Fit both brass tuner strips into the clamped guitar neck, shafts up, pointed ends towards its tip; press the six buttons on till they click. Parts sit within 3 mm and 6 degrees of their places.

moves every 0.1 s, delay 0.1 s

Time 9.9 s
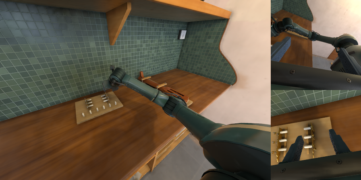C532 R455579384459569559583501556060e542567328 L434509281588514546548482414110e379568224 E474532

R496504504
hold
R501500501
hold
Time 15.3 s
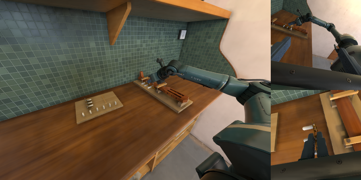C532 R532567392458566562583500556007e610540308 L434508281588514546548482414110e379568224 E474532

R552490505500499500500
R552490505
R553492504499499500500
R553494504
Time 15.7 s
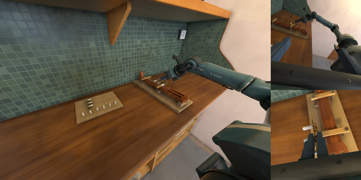C532 R555562394457566561582500557007e617539298 L434508281588514546548482414110e379568224 E474532

R552498504500499500500
R552504504
R552509504
R548515504500499499500
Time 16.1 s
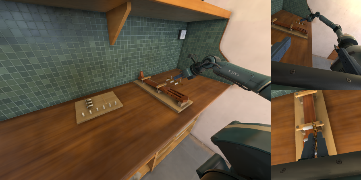C532 R577564396456566561581500558007e621538291 L434508281588514546548482414110e379568224 E474532

R542520503
R531521502
R519515502
R510509501
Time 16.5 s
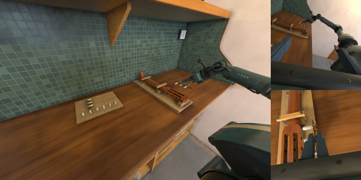C532 R592571397456566561581500559007e622538289 L434508281588514546548482414110e379568224 E474532

hold
hold
hold
R498504498
R495509495500501501500
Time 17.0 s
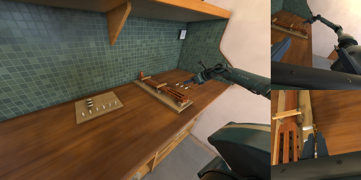C532 R592572397456566561581499558007e622538289 L434508281588514546548482414110e379568224 E474532

R493515492
R492519490500501500500e504502491 Le500500499
R493517491500501500500
R493511493
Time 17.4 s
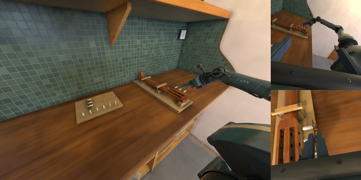C532 R589579393457566562582500557007e624538285 L434509281588514546548482414110e379568224 E474532

R495507494
R494501496
R493499496
R492499495
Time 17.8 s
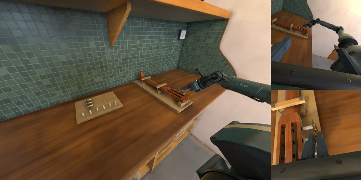C532 R587582391457566562582500557007e624538284 L434509281588514546548482414110e379568224 E474532

hold
hold
R500500500
hold
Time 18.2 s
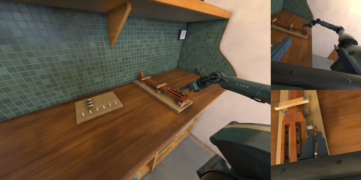C532 R585582390457566562582500557007e624538283 L434509281588514546548482414110e379568224 E474532

R499500499500501500500
R496500498
R493500496
R491500494
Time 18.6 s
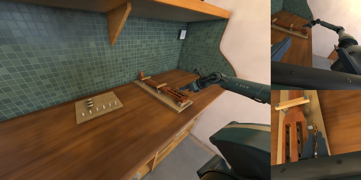C532 R584582389458566562583500556007e624538283 L434509281588514546548482414110e379568224 E474532

R491500494
R493500495
R494500497
hold
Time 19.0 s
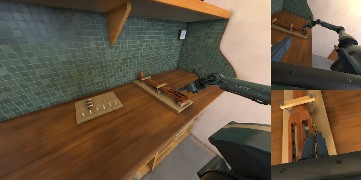C532 R581582387458566562583500556007e625537281 L434509281588514546548482414110e379568224 E474532

R498500499
hold
hold
R499500500500500500510
hold
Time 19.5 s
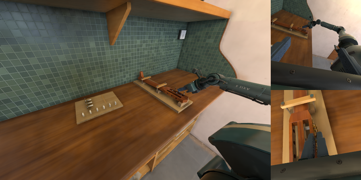C532 R580582386458566562583500556007e625537281 L434509281588514546548482414110e378568223 E474532

R499500500
hold
R500499500500500501540
R500494500500500500540
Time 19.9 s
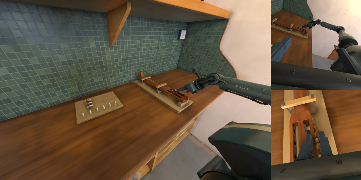C532 R580582386458566562583500556022e625537281 L434509281588514546548482414110e379568224 E474532

R498488499500500500534
R486483498
R472481496
R459486495
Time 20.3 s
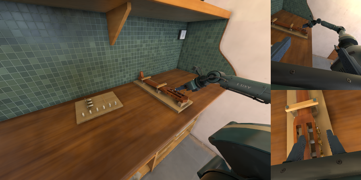C532 R576576386457566562583500556058e625537282 L434509281588514546548482414110e378568224 E474532

R450492494
R447498493
R447500493
R446502493500501500500
